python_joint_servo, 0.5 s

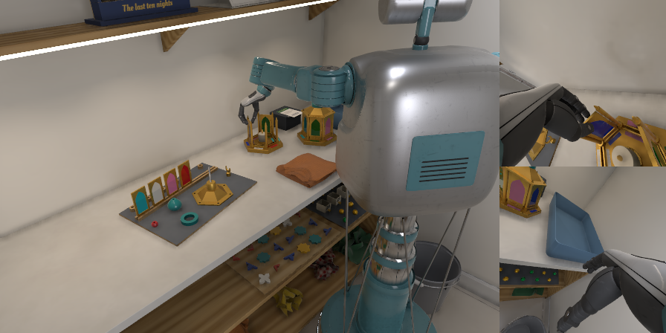R joints 10 25 -5 139 18 -101 23, 399 -253 142, 0 0 -100, 100 0 0, 96, tips 15 -12 123, 21 106 124, 4 106 125. L joints 93 34 -111 56 66 -91 121, 579 432 131, -2 5 -100, 7 -100 -5, 11, tips 15 -34 124, 21 -60 125, 4 -60 126. Torso joints 349. Base. Camera -878 512 733, 87 -4 -50, -8 -100 -6
right.servo_j([0.173, 0.443, -0.093, 2.423, 0.322, -1.771, 0.396])
right.gripper.move(0.096)
right.move_thumb(0.015, -0.012, 0.123)
right.move_index(0.021, 0.106, 0.124)
right.move_middle(0.004, 0.106, 0.125)
left.servo_j([1.630, 0.587, -1.945, 0.982, 1.157, -1.585, 2.108])
left.gripper.move(0.011)
left.move_thumb(0.015, -0.034, 0.124)
left.move_index(0.021, -0.060, 0.125)
left.move_middle(0.004, -0.060, 0.126)
torso.move(0.349)
base.move(0.000, 0.000, 0.000)

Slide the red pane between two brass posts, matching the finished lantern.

right.servo_j([0.172, 0.443, -0.094, 2.424, 0.320, -1.770, 0.396])
left.servo_j([1.739, 0.673, -1.961, 1.131, 1.166, -1.644, 2.092])
left.move_middle(0.004, -0.060, 0.125)
